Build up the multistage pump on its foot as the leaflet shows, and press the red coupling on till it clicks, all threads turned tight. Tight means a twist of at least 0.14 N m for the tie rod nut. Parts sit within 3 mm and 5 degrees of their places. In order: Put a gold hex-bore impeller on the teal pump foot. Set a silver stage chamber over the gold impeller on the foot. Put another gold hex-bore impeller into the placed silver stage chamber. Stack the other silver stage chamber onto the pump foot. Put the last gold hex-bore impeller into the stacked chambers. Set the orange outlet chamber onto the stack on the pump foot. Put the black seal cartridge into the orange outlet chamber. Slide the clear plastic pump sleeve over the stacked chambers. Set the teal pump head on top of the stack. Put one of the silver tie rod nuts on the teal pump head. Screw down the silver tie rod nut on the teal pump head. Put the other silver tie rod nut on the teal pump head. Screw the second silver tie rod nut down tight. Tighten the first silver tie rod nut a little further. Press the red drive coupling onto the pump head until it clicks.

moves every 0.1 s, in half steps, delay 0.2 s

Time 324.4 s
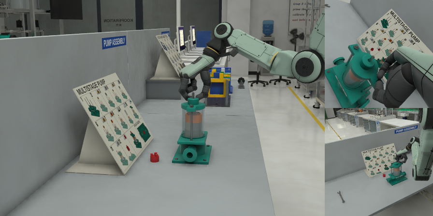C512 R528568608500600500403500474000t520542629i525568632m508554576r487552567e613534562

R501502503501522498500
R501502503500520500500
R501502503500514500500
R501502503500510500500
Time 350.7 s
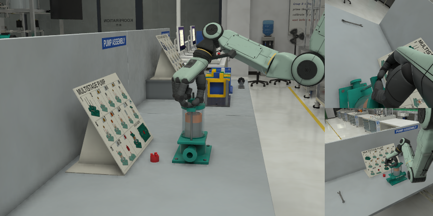C512 R522568579500600500421500439000t522541628i524568631m508553585r486549576e611535554

R500502500500504500500t502513494
R501502498500504500500
R500502500500506500500t502514493i502488493m500500499r500500499
R500502500500506500500
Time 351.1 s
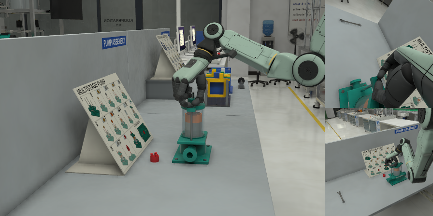C512 R522568579500600500419500441000t522542629i524568631m508553583r486550573e611535554

R500502500502506501500t503515492i503487492m500500499r500500499
R500502500500506500500
R500502500500506500500t503516492i503486492m500500499r500501499
R501502498500506500500
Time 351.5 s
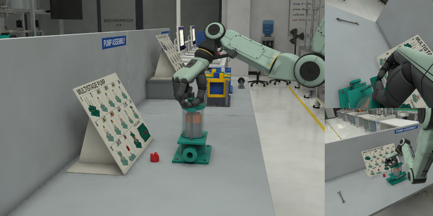C512 R522568579500600501416500445000t521542629i525568631m508553582r486550572e612536553

R501502498500506500500t502517491i501485491m500500499r500500499
R502502497500508500500
R501502498500508500500t503518491i501483490m500500499r500500499
R499502502500508500500
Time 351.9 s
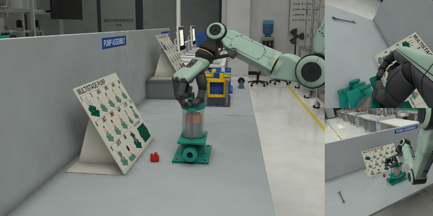C512 R522568580500600500414500449000t522542628i527568631m508553581r486550572e613536552

R500502500500508500500t505519490i503482489m500501499
R501502498500510500500
R499502497500510500500t504520489i502481488m500500499r500500499
R498502499502510501500
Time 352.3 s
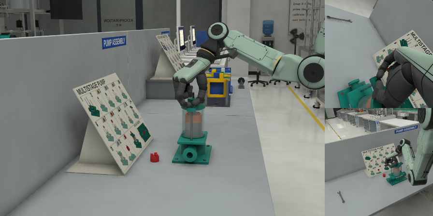C512 R522568580500600500411500455000t521542629i526568631m508553579r486550571e615537551

R500502500502510501500t505521488i503480487m500500499
R499502502500510500500
R499502502500510500500t506522487i504479486m500500499r500501499
R500502500500512500500
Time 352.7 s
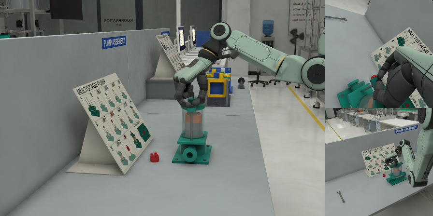C512 R523568579499600500408500461000t520542629i525568632m508553579r486550570e616537550

R500502500500512500500t507523486i504479485m500500499
R500502500501512498500
R500502500501510498500t507524485i505478484r500500499
R499502502500504500500
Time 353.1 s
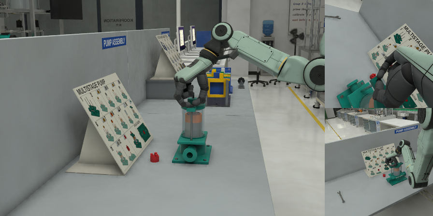C512 R523568579499600500405499469000t520542629i525568631m508553578r486551569e618538548

Rt507525484i505477483m500501499
hold
hold
R500502500500506500500
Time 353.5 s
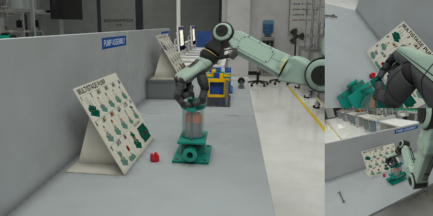C512 R523568579500600500404500472000t520542629i525568631m508554577r486551568e618538548

R500502500500514500500
R500502500500520500500
R500502500502522501500
R500502500502522501500
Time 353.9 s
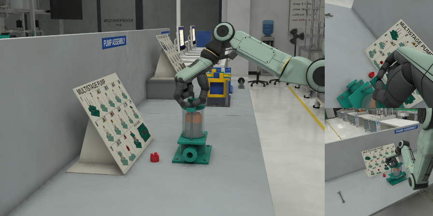C512 R523568579500600500402500479000t520542629i525568631m508554576r486551568e619538547

R500502500500524500500
R499502502500524500500
R499502502500522500500
R500502500500522500500
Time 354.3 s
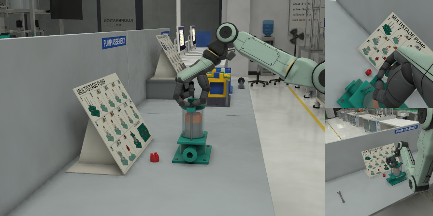C512 R523568580500600500400500496000t520542629i525568631m508554576r486551568e622539544

R500502500500524500500
R499502502500524500500
R499502502501522498500
R500502500501522498500
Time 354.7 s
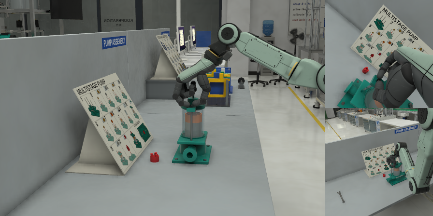C512 R523568580500600500401500513000t520542629i525568631m508554576r486551568e624540542

R499502502500522500500t508525484m500500499
R499502502500522500500
R500502500502524501500
R500502500502524501500
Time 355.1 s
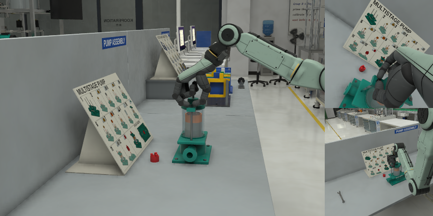C512 R523568580500600500405500531000t520542629i525568631m508554576r486551568e625541540

R499502502500520500500
R499502502500520500500
R500502500500520500500
R500502500500518500500
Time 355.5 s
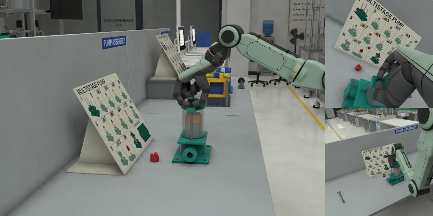C512 R523568580500600500410500545000t520542629i525568631m508554575r486551568e626541539

R499502502501512498500
R499502502501508498500
R500502500500508500500
R499502502500508500500
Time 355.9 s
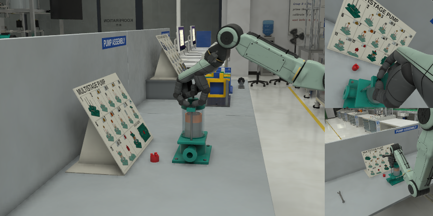C512 R523568580500600501416500554000t520542629i525568631m508554575r486551568e626541538

R499502502498508499500
hold
hold
R500502500500502500500
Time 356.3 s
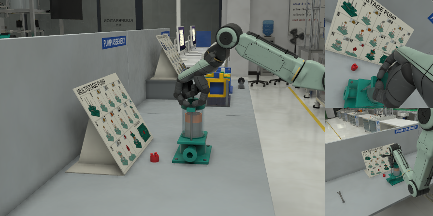C512 R523568580500600500419500558000t520542629i525568631m508554575r486551568e626541538

hold
hold
Rt509525485i505477483r500501499
hold
hold
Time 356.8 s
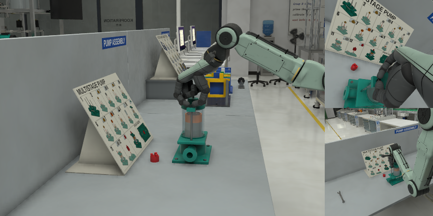C512 R523568580500600501419500558000t520542629i525568631m508554575r486551568e626541538

Rt505514493i503487492
Rt500501500i501500500r500499501
Rt500499500
Ri499501500
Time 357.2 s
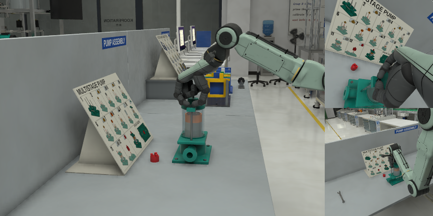C512 R523568580500600500419500558000t521542629i526568631m508554575r486552567e626541538

Rt500498500i499502500
Rt500498500
Rt500495500i499504500
Rt500497500i500503500r500501500
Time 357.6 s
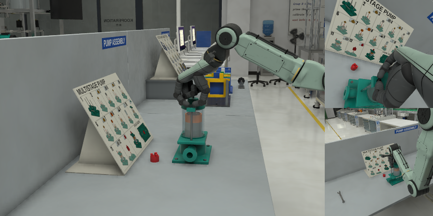C512 R523568580501600500419500559003t520540629i525570631m508554575r486551568e626541538

Rt500499500
hold
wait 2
R499500502500492500500t501499500i500502500m500499504r500500502
R499500502500482500500i499502499m500498508r501496505
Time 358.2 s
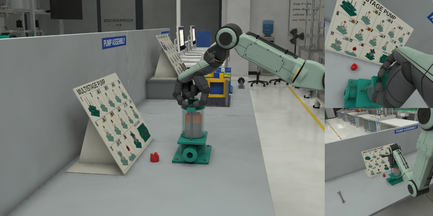C512 R523568580500600500419500559006t520538629i525573631m508554575r486552568e626541538

R500500500499474502500t501500500m500498509r501495508
R500498500499468502500t501500500m500499508r500497509
R500498500500466500500m499500506r500500506
R500500500500464500500r500501504
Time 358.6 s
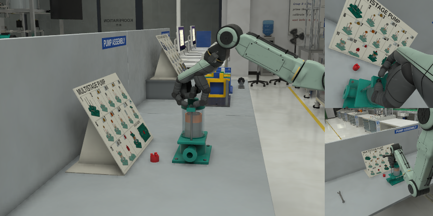C512 R523568580500600501413500549007t521537629i524575631m508552583r487548573e626541539

R500500500500464500500
R498498499500464500500
R498498499498464499500
R500500500498464499500m500500501
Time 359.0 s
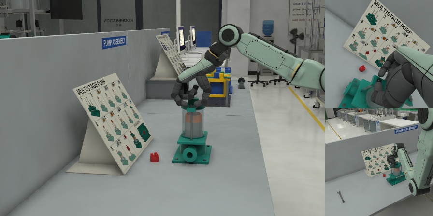C512 R523568580500600501403500523007t522537629i524575631m508552589r487548579e625540541

R500500500499464502500
R500500500499464502500
R500500500498464499500
R499498502498466499500
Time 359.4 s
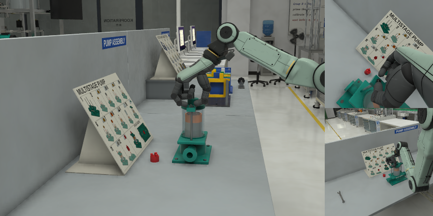C512 R522568580499600501400499495007t522537629i524575631m508552589r487548580e622540544

R498500499500466500500
R498500499500464500500
R500500500498468499500
R500500500498474499500
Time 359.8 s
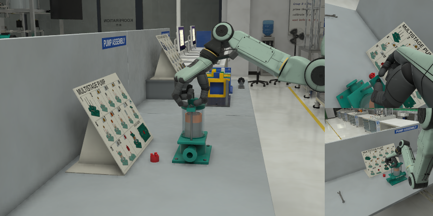C512 R522568579499600501405500468007t522537629i524575631m508552589r487548580e618538548

R500502500500480500500
R500502500500488500500
hold
hold
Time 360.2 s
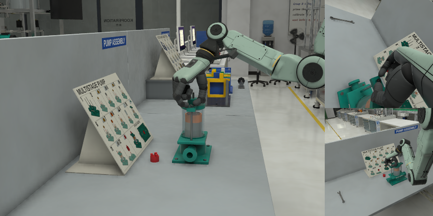C512 R522568579499600500414500449007t522537629i524575631m508552589r487548580e613536552

R500500500500500500500
hold
Rt501501500i500498500
Rt501504500i501495500
hold
Rt500504500i500495500
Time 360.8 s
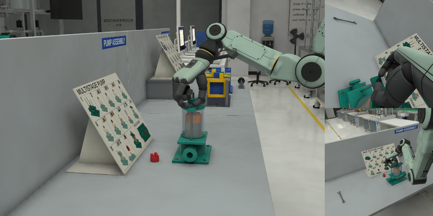C512 R522568579500600500415500447006t522538629i524574631m508552589r487548580e613536553

Rt500498500i500495500
Ri500495500
Rt500499499i500499499
Rt500504498i501497497m500501499r500500499
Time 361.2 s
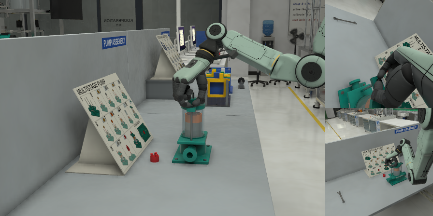C512 R522568579499600500415500447002t522539629i524568631m508552589r487548580e613536553

Rt500506499i501496498m500501498r500500498
Rm500500497r500501497
Rt500504499
Rt501505498i501495498m500500498
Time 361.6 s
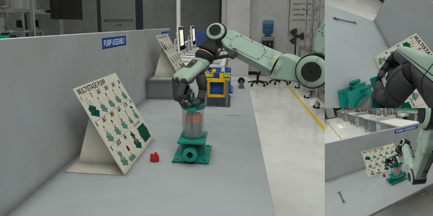C512 R522568579499600500415500447000t522541629i525568631m508553587r487548578e613536553

Ri501495497r500500499
Rt501507497i501493497m500500498r500500498
R500502500500502500500
hold
R500502500500502500500t501508496i501492496
R500502500500502500500
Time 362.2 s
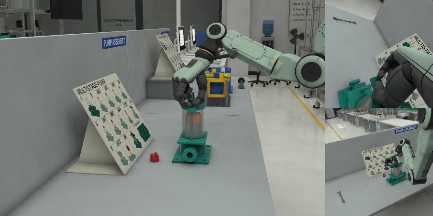C512 R522568579499600500415500447000t522541629i525568631m508552585r487549575e613536553

R499502502500502500500t501510495i501491495m500500499r500500499
R499502502500502500500
R499502502500504500500t502511495i502490495m500500499
hold
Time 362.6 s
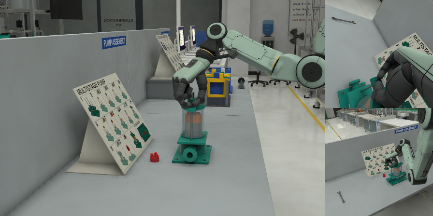C512 R522568579500600500414500449000t522541629i524568631m508552584r487549575e613536552

R499502502500502500500t502512494i502489494m500500499r500500499
R499502502500504500500
Rt502513493i502488493m500500499r500501499
R499502502501504498500
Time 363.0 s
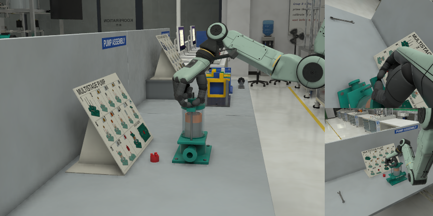C512 R522568579499600500413499451000t522541629i524567631m508552583r487549573e614536552

Rt503515493i503487492m500500499
R499502502500504500500
hold
R501502498500504500500t502516492i501485491m500501499r500500499
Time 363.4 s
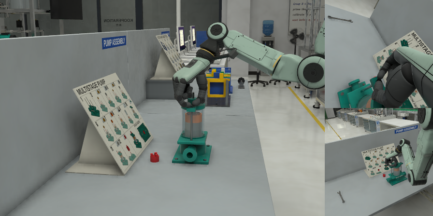C512 R522568579500600501412500453000t522541629i525567631m508552582r487550573e614536552

R501502498500506500500
Rt502517491i501484490m500500499
R499502502500504500500
R499502502500506500500t504518490i503483489m500500499r500500499
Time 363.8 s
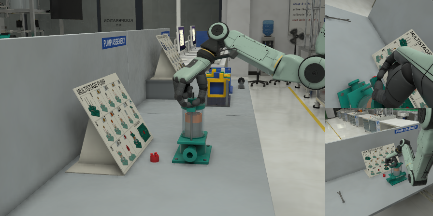C512 R522568579500600500410500456000t521541629i524568631m508553581r487550572e615537551

hold
R501502498500504500500t503519489i502482488m500500499
R501502498500506500500
Rt504520489i503481488m500500499r500501499
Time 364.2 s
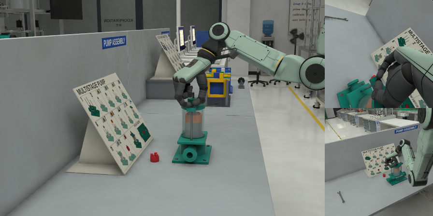C512 R522568580500600500409500459000t522541629i527567631m508553580r487550571e616537550

R499502502
Rt506521488i505480487
hold
R499502502500502500500t506522487i505479486m500500499r500500499
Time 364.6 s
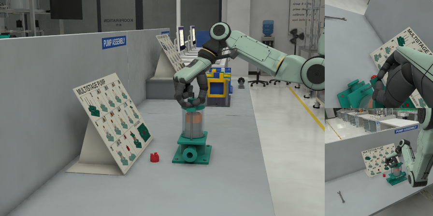C512 R522568579500600500408500461000t521541629i524568631m508553579r487551570e616537550

R499502502500510500500
R499502502500520500500t506523486i505478485m500501499
R499502502500524500500
R499502502500522500500t506524485i505477484m500500499r499500499
R499502502502522501500
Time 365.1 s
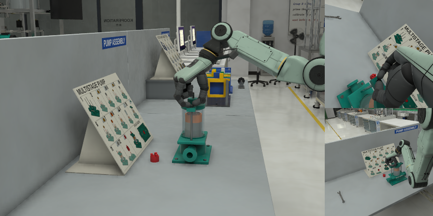C512 R522568579500600500405500469000t521541629i525568631m508554578r487551569e617538549

R499502502502522501500t507525484i505477483m500500499r500501499
R499502502500516500500
R499502502500510500500
R499502502500508500500
